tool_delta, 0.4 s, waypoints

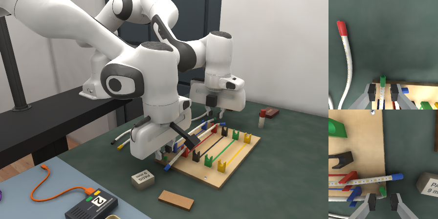R -3 352 552, 5 100 5, -66 7 -75, 24. L 183 354 806, 0 100 0, 83 0 -55, 24. Camera 397, 0 38 92, 100 1 0

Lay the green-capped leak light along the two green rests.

R500500519500500499500 L500500518500500499500
